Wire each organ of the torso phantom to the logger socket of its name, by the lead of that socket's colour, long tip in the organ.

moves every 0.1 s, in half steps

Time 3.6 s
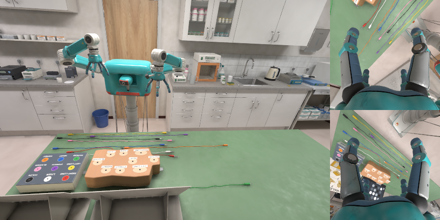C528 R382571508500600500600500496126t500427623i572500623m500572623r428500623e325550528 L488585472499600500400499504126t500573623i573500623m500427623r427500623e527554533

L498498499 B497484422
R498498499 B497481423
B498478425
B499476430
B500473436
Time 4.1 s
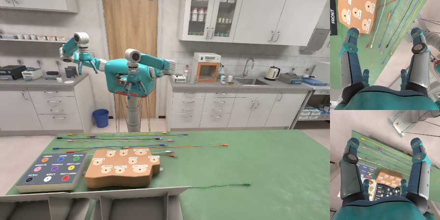C528 R363571519500600500596500473126t500427623i572500623m500572623r428500623e311550556 L456585460500600501404500527126t500573623i573500623m500427623r427500623e507554507

B501471441
B502469451
B503467465
L503498500 B503465478
R503498500 B503464494
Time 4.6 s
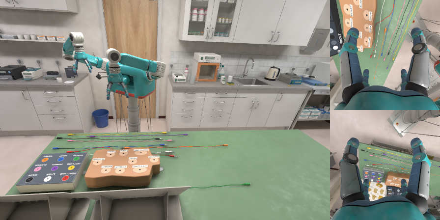C528 R350571529500600500590500457126t500427623i572500623m500572623r428500623e306550574 L432586454500600501410500543126t500573623i573500623m500427623r427500623e491554492

L506496502 B503464497
B504463493
B506463485
B508463480
R495500496501500498500 B509462482
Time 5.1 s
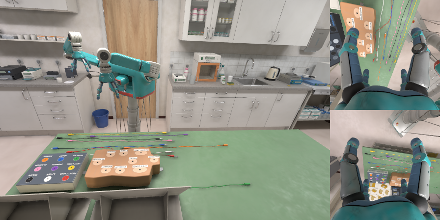C528 R344570534500600500586500449126t500427623i572500623m500572623r428500623e303550582 L420585452500600501414499550126t500573623i573500623m500427623r427500623e481554485

B511461478
B513459473
B514458467
B515456460
R497498500 L497498500 B517455453
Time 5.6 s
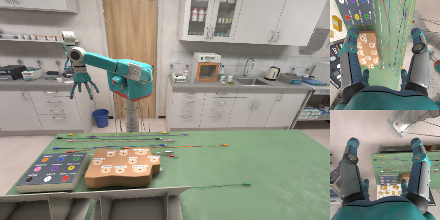C528 R330571542500600500575500434126t500427623i572500623m500572623r428500623e299550598 L389585448500600501425499566126t500573623i573500623m500427623r427500623e455554469

L499498502 B518453449
R499498502 B518451446
B518449443
L499498502 B519446442
B519444442
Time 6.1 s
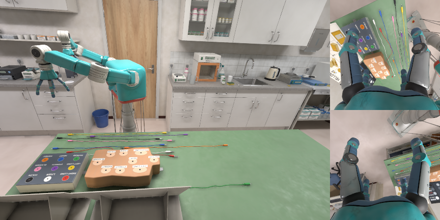C528 R310570562500600500551500414126t500427623i572500623m500572623r428500623e297550622 L336585454500600501449499586126t500573623i573500623m500427623r427500623e410554454

B519442443
B518439445
B517437448
B516434452
B515432456
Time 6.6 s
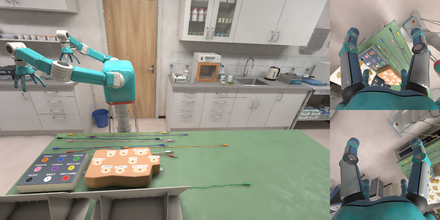C528 R297571581500600500527500404126t500427623i572500623m500572623r428500623e302550644 L295586470500600501473499596126t500573623i573500623m500427623r427500623e362554451

B513429461
B511427468
B509425476
B507423483
L504496498 B505421491
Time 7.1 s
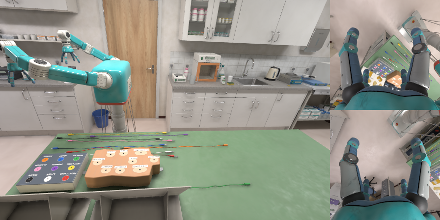C528 R290571597500600500508500400126t500427623i572500623m500572623r428500623e307550658 L267586489501600500492500600126t500573623i573500623m500427623r427500623e329554457

B502420499
B500418508
L510494498
hold
hold
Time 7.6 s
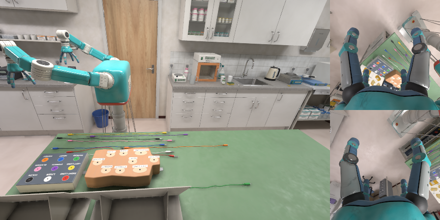C528 R291570594500600500511500401126t500427623i572500623m500572623r428500623e304550656 L271585484500600501489499599126t500573623i573500623m500427623r427500623e333554455

R495500509 L495498509
hold
hold
R503496490 L505498488
hold
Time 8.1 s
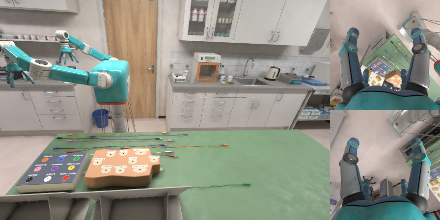C528 R289571594501600500512500401126t500427623i572500623m500572623r428500623e304550657 L270586484501600501488499599126t500573623i573500623m500427623r427500623e332554456

hold
R500498513 L498494514
R491502508 L496502507t500495500i495500500m500505500r505500500 B500500506
R494500492500498500500 L523508485498502499500t500488500i488500500m500512500r512500500e526494472
R507492467502496501500 L574512455501504498500t500488500i488500500m500512500r512500500e551492446
